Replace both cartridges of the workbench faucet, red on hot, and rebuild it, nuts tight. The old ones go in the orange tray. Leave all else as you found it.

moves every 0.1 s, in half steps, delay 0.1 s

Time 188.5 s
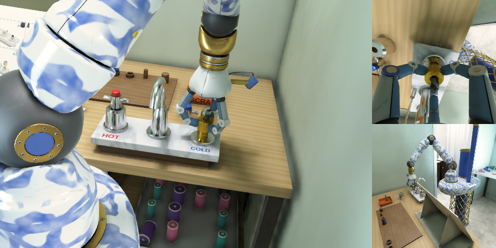C531 R520612429500600500457500410028t500478632i520511632m482510632e506494370

Rm511495494
hold
hold
R500490500500512500500
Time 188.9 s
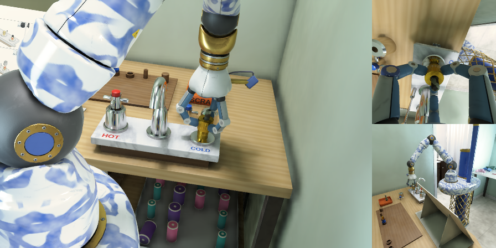C531 R520611429500600500457500410028t500478632i520511632m482510632e506494370

R500478500500524500500
R500462500500540500500
R500448500500556500500t500504498i493496496m507497496
R500442500500564500500i492496496
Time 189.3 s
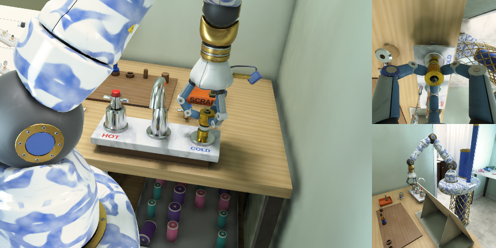C531 R520604429500600500433500425028t500478632i520511632m482510632e501490368

R499444502499566502500t500505497i491495495m509496495
R505456506499560502500t500506496i489495494
R510470509500552500500t500507497m510495494
R516484517500546500500
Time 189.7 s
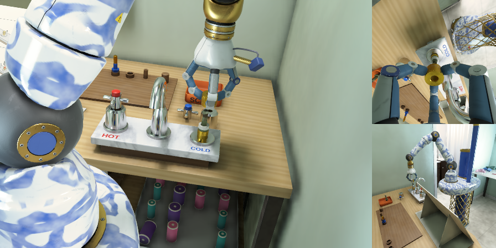C531 R522594431500600500406500466028t500478631i520511632m482510632e495487367

R524496524500544500500i489494494
R540514541500550500500
R553530553500558500500
R559538562500564500500
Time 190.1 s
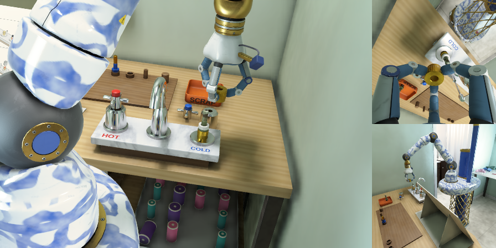C531 R529597438500600500400500500028t500478632i520511632m482510632e500492375

R560540564500566500500
R561540562500566500500
R557538559501562498500
R548534550502554499500
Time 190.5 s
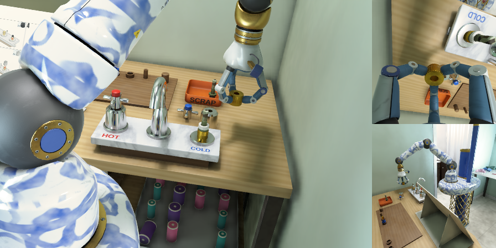C531 R542605451499600499411500546028t500478632i520511632m482510632e506507388

R537532538502544499500
R526532525501530498500
R516536517501518498500
R510552509502508499500
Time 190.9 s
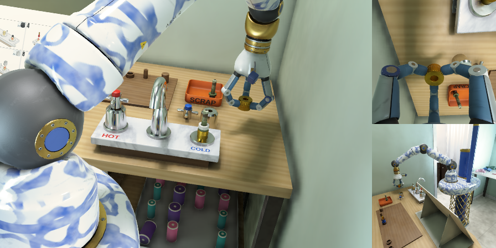C531 R548614458500600499426500567028t500478632i520511632m482510632e509516395

R508566507
R503566503
R500556500
R501538498
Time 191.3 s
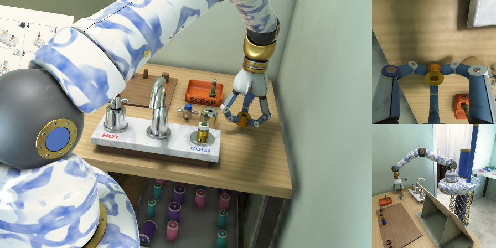C531 R549628458500600500426500567028t500478632i520511632m482510632e511524398

R500524500t500505497i491496495m508496496
Rt500502499i497498499m503499499
Rt500499500i501500500m499500500
R500498500t500499500i501500500m499501500
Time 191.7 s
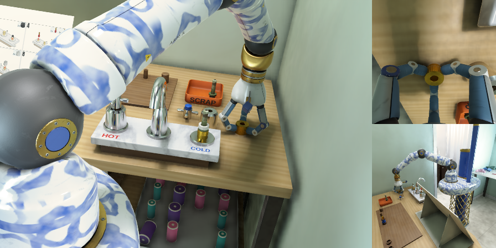C531 R549630458500600500426500567030t500477632i521512633m481511633e512526399

Rt500498500i501501500m499501500
Rt500498499i501501499m498501499
Rt500494500i504503499m494503499
Rt500494501i505503500m493504500
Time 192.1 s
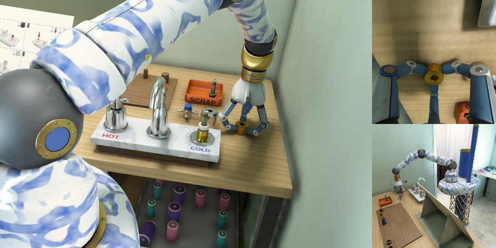C531 R549630459500600500426500567035t500474632i523513632m479512632e512526399

R500498500
R500488500
R500474500
R499450498
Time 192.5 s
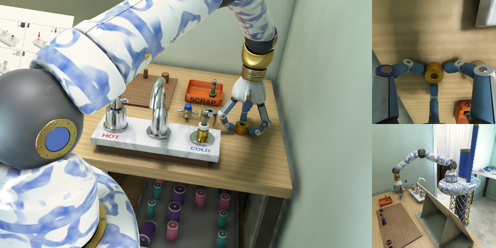C531 R549626459500600500426500567046t500469633i527515633m474515632e511524398

R499428498
R490422491500498500500
R479428479500494500500i498499500m501499500
R462440459498486499500t500503500i496498500m504498500
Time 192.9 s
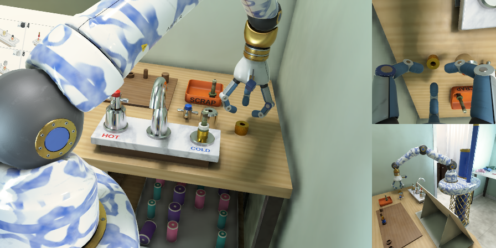C531 R546610455501600501424500565045t500469633i526515633m474515632e508513393

R443450441498478499500
R431454429499476502500t500503500m503498500
R428456426499476502500t500503499i498499499m501499499
R433462432498476501500t500501500i499500500m501499500
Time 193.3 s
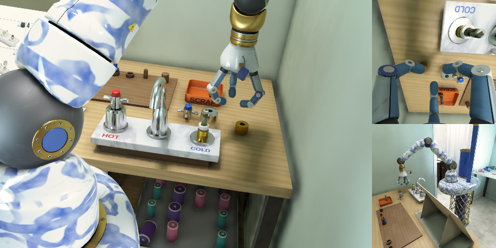C531 R533602442501600501415500552037t500473633i523513633m477513632e500496381

R437466437498478501500t500501499i497499499m502499499
R449480447498480501500t500503499i495497498m505497499
R460496459498484501500t500501500i501500500m500500501
R475526474498490501500t500500501i502501501
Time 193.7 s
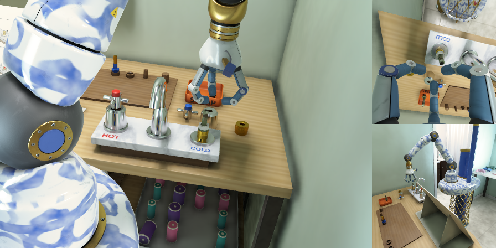C531 R521598430501600500408501539032t500475632i521512632m480512632e492487371

R488552486
R495564494
R498562499t500502500i499499500m502499500
R500546500t500505500i496497500m505497500
